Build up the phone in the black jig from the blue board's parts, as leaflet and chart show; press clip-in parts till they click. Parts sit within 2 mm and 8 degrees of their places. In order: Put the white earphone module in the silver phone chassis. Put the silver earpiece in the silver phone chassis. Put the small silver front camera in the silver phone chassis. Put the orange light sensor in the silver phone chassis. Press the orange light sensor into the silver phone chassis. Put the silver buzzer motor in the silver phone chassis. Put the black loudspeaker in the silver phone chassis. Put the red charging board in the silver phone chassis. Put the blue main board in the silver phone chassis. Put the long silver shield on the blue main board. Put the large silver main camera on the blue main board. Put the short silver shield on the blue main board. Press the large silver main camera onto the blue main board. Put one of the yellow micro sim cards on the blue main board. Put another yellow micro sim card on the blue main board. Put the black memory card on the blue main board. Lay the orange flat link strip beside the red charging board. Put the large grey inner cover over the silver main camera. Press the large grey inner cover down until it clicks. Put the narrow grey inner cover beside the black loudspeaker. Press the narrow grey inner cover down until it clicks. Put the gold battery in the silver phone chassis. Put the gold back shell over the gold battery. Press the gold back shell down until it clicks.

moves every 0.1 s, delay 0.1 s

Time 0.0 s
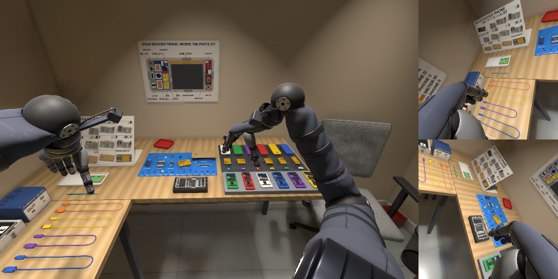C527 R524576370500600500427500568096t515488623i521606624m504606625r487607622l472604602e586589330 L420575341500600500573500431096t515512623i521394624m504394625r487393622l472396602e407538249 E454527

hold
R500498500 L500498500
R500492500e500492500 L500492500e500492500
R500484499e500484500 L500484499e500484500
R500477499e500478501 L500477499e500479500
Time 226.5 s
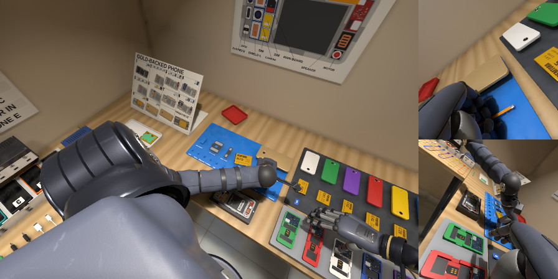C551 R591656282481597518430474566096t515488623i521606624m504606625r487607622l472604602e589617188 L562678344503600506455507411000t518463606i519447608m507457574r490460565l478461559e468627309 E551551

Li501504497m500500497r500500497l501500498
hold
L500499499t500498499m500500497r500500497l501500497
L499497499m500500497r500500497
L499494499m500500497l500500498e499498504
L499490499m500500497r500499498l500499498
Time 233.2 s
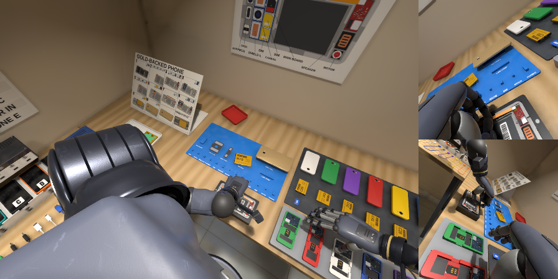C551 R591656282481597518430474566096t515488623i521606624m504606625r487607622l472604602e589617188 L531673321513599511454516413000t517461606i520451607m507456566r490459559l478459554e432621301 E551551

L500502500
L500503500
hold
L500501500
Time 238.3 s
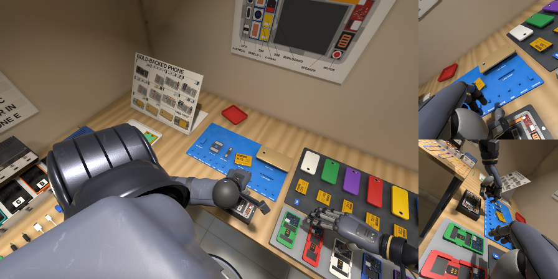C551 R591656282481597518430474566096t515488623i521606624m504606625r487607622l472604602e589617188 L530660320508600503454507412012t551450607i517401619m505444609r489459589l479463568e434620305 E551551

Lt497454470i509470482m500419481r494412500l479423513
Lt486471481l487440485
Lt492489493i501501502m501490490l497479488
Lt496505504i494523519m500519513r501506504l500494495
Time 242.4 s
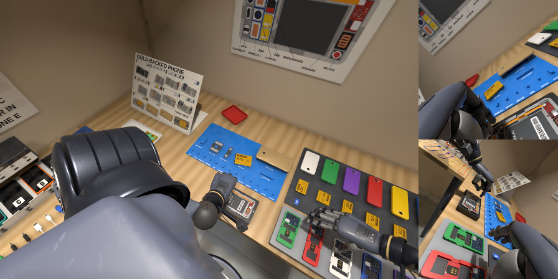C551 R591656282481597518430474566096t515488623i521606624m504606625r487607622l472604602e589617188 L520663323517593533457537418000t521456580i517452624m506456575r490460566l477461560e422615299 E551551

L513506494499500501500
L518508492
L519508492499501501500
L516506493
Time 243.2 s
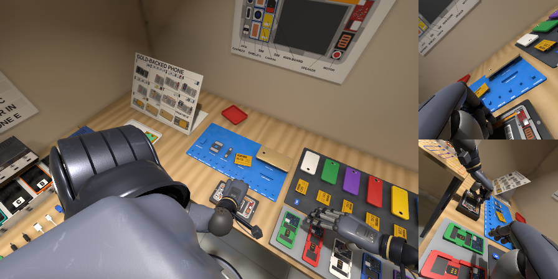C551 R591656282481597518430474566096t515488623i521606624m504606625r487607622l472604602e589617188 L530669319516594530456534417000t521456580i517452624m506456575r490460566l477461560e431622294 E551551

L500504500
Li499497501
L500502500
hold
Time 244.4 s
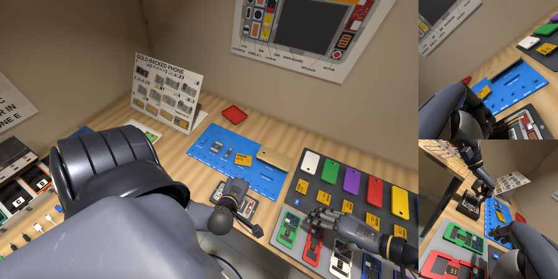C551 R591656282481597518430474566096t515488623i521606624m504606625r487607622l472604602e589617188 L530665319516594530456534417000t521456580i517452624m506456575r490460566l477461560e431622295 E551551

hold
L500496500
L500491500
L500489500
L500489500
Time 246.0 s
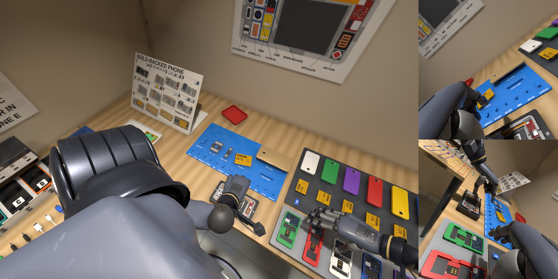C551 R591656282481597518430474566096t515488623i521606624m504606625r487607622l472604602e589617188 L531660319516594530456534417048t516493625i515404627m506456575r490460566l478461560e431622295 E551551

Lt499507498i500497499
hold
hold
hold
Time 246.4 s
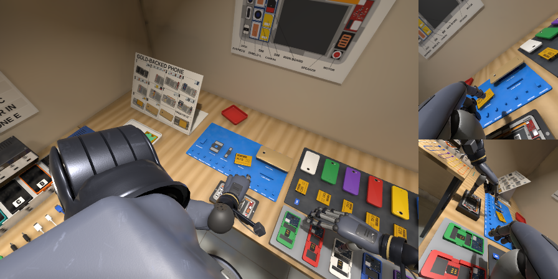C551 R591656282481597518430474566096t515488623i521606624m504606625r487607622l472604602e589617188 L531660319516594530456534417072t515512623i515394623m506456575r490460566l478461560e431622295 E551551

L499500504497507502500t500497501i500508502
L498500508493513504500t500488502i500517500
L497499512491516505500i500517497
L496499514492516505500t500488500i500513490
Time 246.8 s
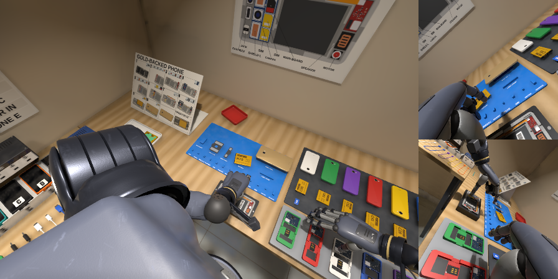C551 R591656282481597518430474566096t515488623i521606624m504606625r487607622l472604602e589617188 L530661321516596522445527421058t515505625i515408625m506456575r490460566l478461560e429619301 E551551

L496499516493516505500t500492496i500505492e491469545
L495499517493517505500t500491491i500503493
L495499520493517506500t500490487i500503495
L494499523494516506500t501490497i501506498m500500499r500500499l501500499
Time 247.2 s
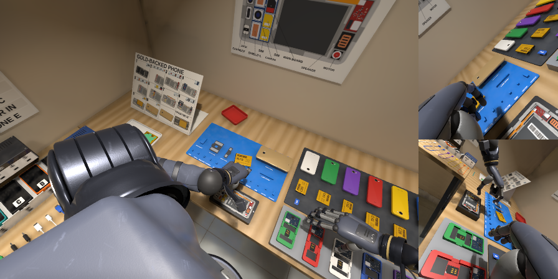C551 R591656282481597518430474566096t515488623i521606624m504606625r487607622l472604602e589617188 L528661327512599509426514435040t515492619i515417614m506456575r490460566l478461560e425606319 E551551

L493499525495516505500t500501501i500502497r499500500
L492500526495516505500t500500496i500500498
L492500527495516505500t500496497i500503500
L492499528496516504500t500487496i501510499m500500497r500500497l500500498
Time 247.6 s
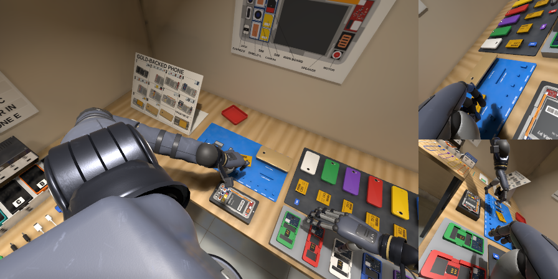C551 R591656282481597518430474566096t515488623i521606624m504606625r487607622l472604602e589617188 L525661338504600499411503454034t516487614i515421611m506456574r490460566l479461559e424590334 E551551

L491499529497515504500t500500499i500501500m500500501r501500500l500500501
L491500529498515504500t500497499i500503498m500500499r500500499l500500499
L491500528498516503500t500507497i499493500m500500502r500500502l500500501
L491500528498516502500
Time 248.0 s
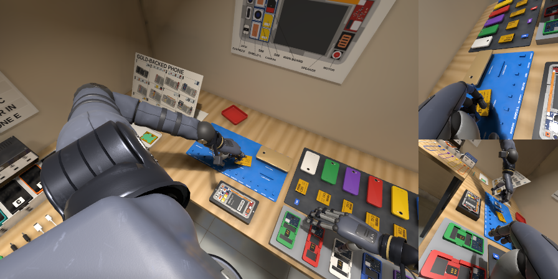C551 R591656282481597518430474566096t515488623i521606624m504606625r487607622l472604602e589617188 L521661350497600495403496475026t515482612i516426610m506456573r490460565l479461559e426577343 E551551

L492500528499516501500
L492500527499516501500
L491500527499516500500
L492499527499516499500
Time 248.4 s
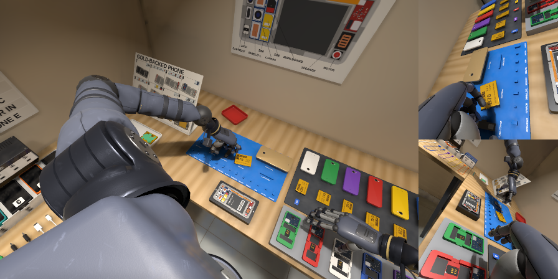C551 R591656282481597518430474566096t515488623i521606624m504606625r487607622l472604602e589617188 L517661362494600495400494499033t516487609i515420611m506456574r490460566l478461559e429573346 E551551

L492500526499516499500
L492500525499516499500
L492502523498516498500
L493503521498516498500
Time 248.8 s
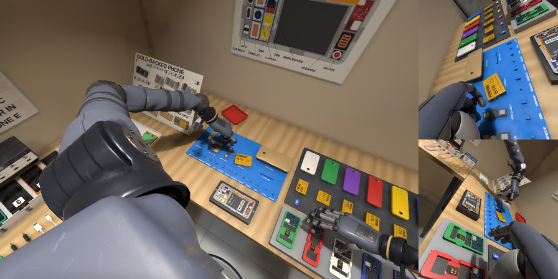C551 R591656282481597518430474566096t515488623i521606624m504606625r487607622l472604602e589617188 L513661373495600494402496522033t516487609i515420611m506456574r490460566l478461559e432577346 E551551

L494505519499516498500
L495507517499516498500
L496510514498513498500
L497512511499509499500
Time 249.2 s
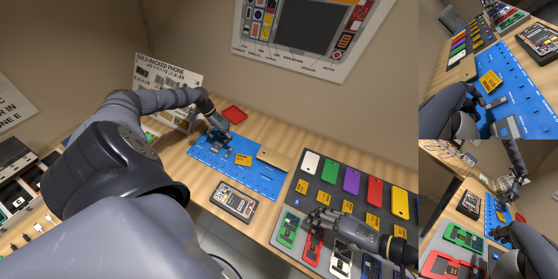C551 R591656282481597518430474566096t515488623i521606624m504606625r487607622l472604602e590617188 L511663381497600492410501544033t516487609i515420611m506456574r490460566l478461559e440584347 E551551

L498514507500505500500
L498514502
L499508500
hold
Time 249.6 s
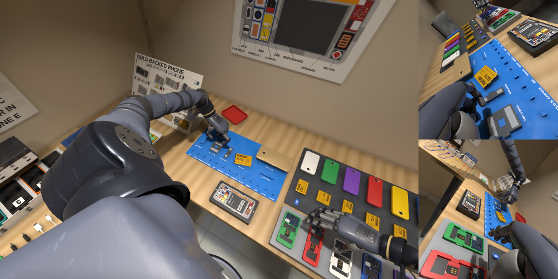C551 R591656282481597518430474566096t515488623i521606624m504606625r487607622l472604602e589617188 L510669384497600491413502549033t516487609i515420611m506456574r490460566l478461559e448589347 E551551

L500500500500500500500
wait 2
L499509497
L498518494
L498521495
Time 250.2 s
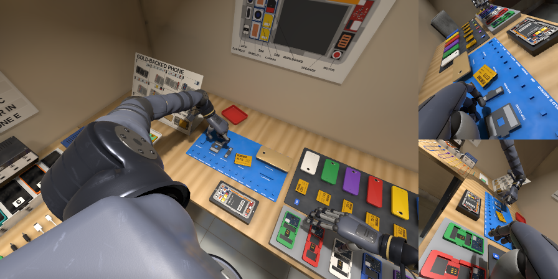C551 R591656282481597518430474566096t515488623i521606624m504606625r487607622l472604602e589617188 L509670383497600492413502549033t516487609i515420611m506456574r490460566l478461559e448590347 E551551

L499517498
L500511499
L499505500
L500502500
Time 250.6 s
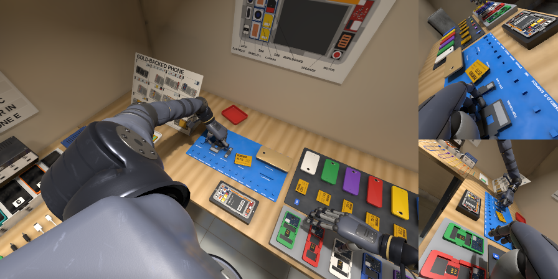C551 R591656282481597518430474566096t515488623i521606624m504606625r487607622l472604602e589617188 L509678382497600491413502549033t516487609i515420611m506456574r490460566l478461559e451594345 E551551

hold
L500500500
Lt501496497i501503497
Lt501495497i501504497
Lt501495497
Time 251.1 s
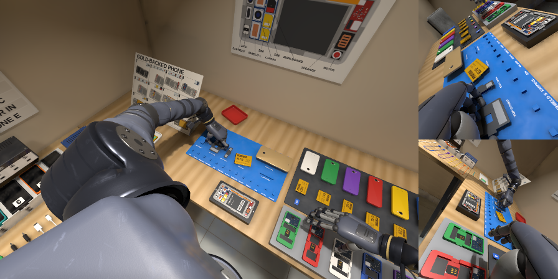C551 R591656282481597518430474566096t515488623i521606624m504606625r487607622l472604602e589617188 L509678382497600491413502549032t516486609i515421610m506456574r490460566l478461559e451594345 E551551

Lt499500500i500499500
Lt499499501i500501500m500500498r500500499l501500499
Li500502500m500500497r500500497l501500497
L500500500t500497499i500503498m500500497
L500498500t501496498i501504498m500500497r500500497
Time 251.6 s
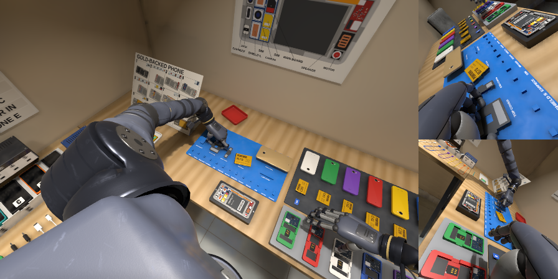C551 R591656282481597518430474566096t515488623i521606624m504606625r487607622l472604602e589617188 L509678382497600491413502549028t516483607i516423608m506456573r490460565l479461558e451594345 E551551

L500496500m500500497r500500497l500500498
L500493500m500500497l500500498
L500491499m500500497r500499498l500499498
L500493499r500499498
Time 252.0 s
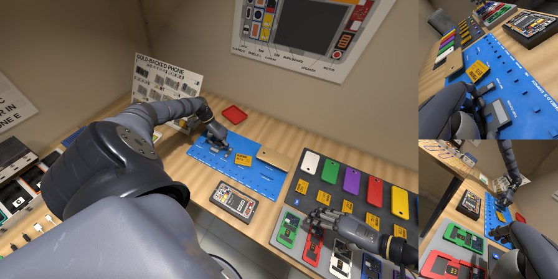C551 R591656282481597518430474566096t515488623i521606624m504606625r487607622l472604602e589617188 L509676382497600491413502549026t517481606i516424607m506456569r490460561l479461555e450593345 E551551

Ll500499499
L500499500
hold
L500498500
L500492500
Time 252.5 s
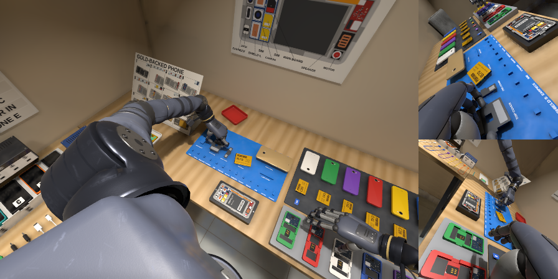C551 R591656282481597518430474566096t515488623i521606624m504606625r487607622l472604602e589617188 L509675382497600491413502549026t517481606i516424607m506456567r490459559l478459554e449592346 E551551

L500486498
L501481489
L502480478e476482501
L502484465499501500500e474480500
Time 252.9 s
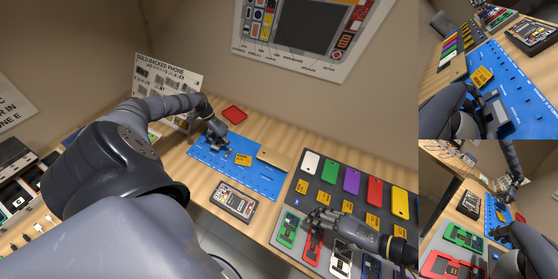C551 R591656282481597518430474566096t515488623i521606624m504606625r487607622l472604602e589617188 L509669380497600492413502549026t517481606i516424607m506456567r490459559l478459554e444589346 E551551

L503491455
L504497449499501501500
L504499448
L504500447499500500500
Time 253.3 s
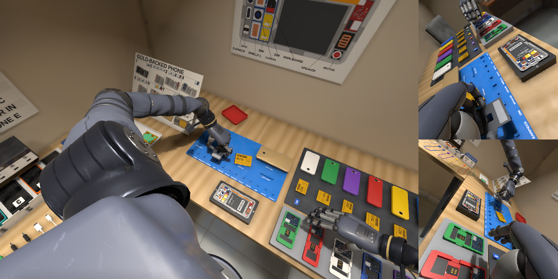C551 R591656282481597518430474566096t515488623i521606624m504606625r487607622l472604602e590617188 L511665362496600491414501550026t517481606i516424607m506456567r490459559l478459554e434582345 E551551

L504500447498500500500
L504500449
L504501452499501500500
L503504457
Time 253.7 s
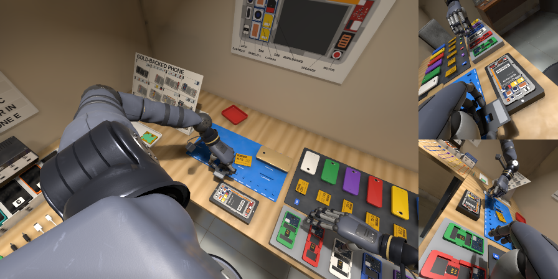C551 R591656282481597518430474566096t515488623i521606624m504606625r487607622l472604602e590617188 L512665340496599490414501551026t517481606i516423607m506456567r490459559l478459554e429578344 E551551

L503508464499501500500
L502513474
L501516484499500501500
L501514492
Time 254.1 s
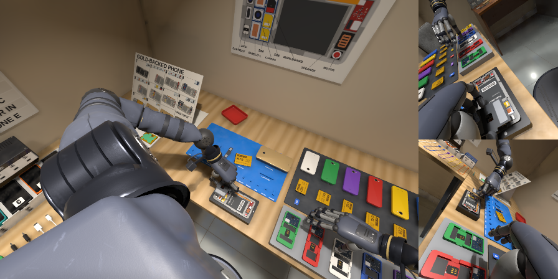C551 R591656282481597518430474566096t515488623i521606624m504606625r487607622l472604602e589617188 L513668324495599489414501552026t517481606i516423607m506456567r490459559l478459554e429581343 E551551

L500511497
L500507499
L500502500
hold
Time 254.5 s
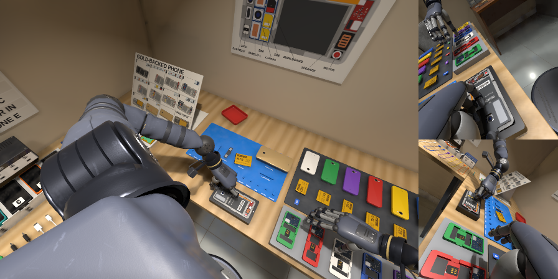C551 R591656282481597518430474566096t515488623i521606624m504606625r487607622l472604602e589617188 L514673322494599488414501551026t517481606i516423607m506456567r490459559l478459554e430585341 E551551

hold
hold
hold
L500501501500501500500
hold
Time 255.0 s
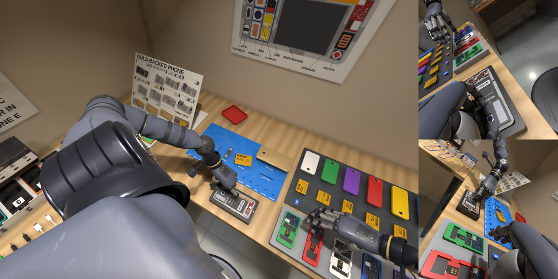C551 R591656282481597518430474566096t515488623i521606624m504606625r487607622l472604602e589617188 L514673322494599488414501552026t517481606i516423607m506456567r490459559l478459554e430585342 E551551

L500500500
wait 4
Lt499498500r500499500
Lt499500500i500501500m500500503r500500502l500500502
Lt499503500i499499500m500500506r500500504
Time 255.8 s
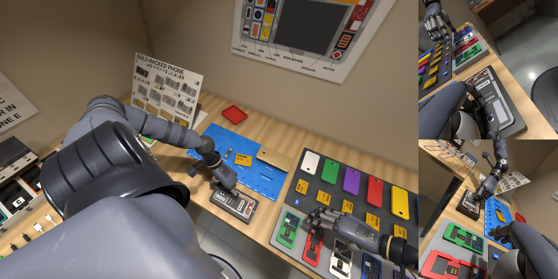C551 R591656282481597518430474566096t515488623i521606624m504606625r487607622l472604602e589617188 L514673323494599488415501552026t517481606i516424607m506456567r490459559l478459554e430585341 E551551

Li499498500m500500506l501502504
Lm500500505l501501504
Lt500502500m500500502r500500502l501501503
L500499500r500500502l500500502
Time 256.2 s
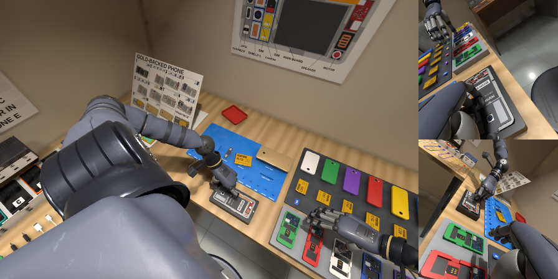C551 R591656282481597518430474566096t515488623i521606624m504606625r487607622l472604602e589617188 L514673323494599488415501552029t516483607i516422607m506457573r490459563l479461558e430585341 E551551

L500498500t500501500
L500495500r500501501
L500492500r500501501
L500492500
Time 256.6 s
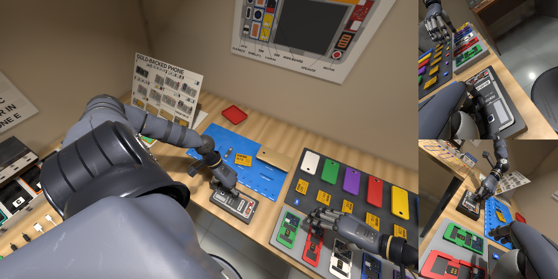C551 R591656282481597518430474566096t515488623i521606624m504606625r487607622l472604602e589617188 L514672323494599488415501552030t516484607i516422607m506457574r490459565l479461560e430584342 E551551

hold
hold
hold
L500504498506500496500
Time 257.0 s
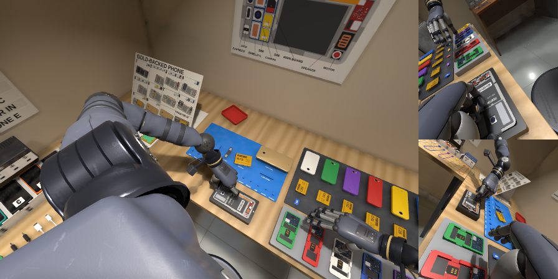C551 R591656282481597518430474566096t515488623i521606624m504606625r487607622l472604602e589617188 L514670323494599488415501552030t516484607i516422607m506457574r490460566l479461560e430583342 E551551

L500506496511500493500t500497499i500504500
L499504496508500494500t500495499i501510500
Li501505500
Lt501496500i501505500
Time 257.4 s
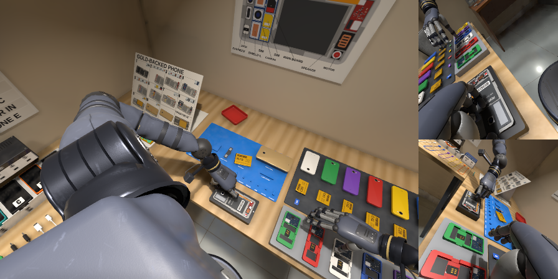C551 R591656282481597518430474566096t515488623i521606624m504606625r487607622l472604602e590617188 L514672322501600499415502552025t516482606i516426607m506457574r490460566l479461560e428582342 E551551

Lt501497500
hold
Lt500498500i500501500
Lt500501500i500501500
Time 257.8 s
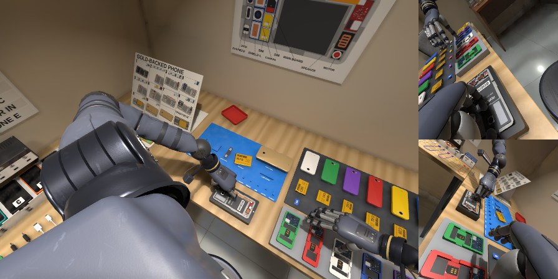C551 R591656282481597518430474566096t515488623i521606624m504606625r487607622l472604602e589617188 L514672322501600499415502552019t517477606i517431607m506457574r490460566l479461560e428582341 E551551

Lt500497499i500504499m500500499r500499499l500500499
Lt500499500i500501500m499500500r500499500l501500500
Lt500495499i500504499m500500498r500500499l500500499
L500502500t501499501i500498501m500500501r500500501l500500501
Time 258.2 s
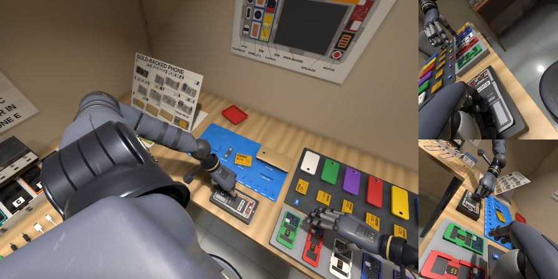C551 R591656282481597518430474566096t515488623i521606624m504606625r487607622l472604602e589617188 L514672322501600499415502552015t517475606i517433607m506457574r490459565l479461559e428582341 E551551

L500505500
L500506499t500501501
L500504500
L500503500
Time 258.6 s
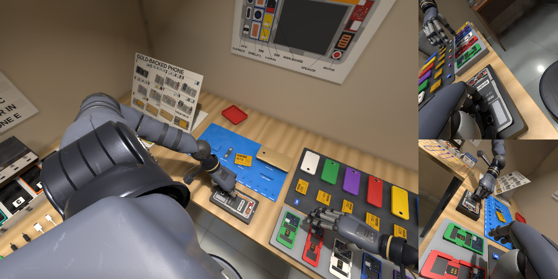C551 R591656282481597518430474566096t515488623i521606624m504606625r487607622l472604602e590617188 L514674322502600499415502552015t517474606i517432607m506457574r490460566l479461560e428583341 E551551

L500503500l500500499
hold
Lt500501501i499499501
L499501500
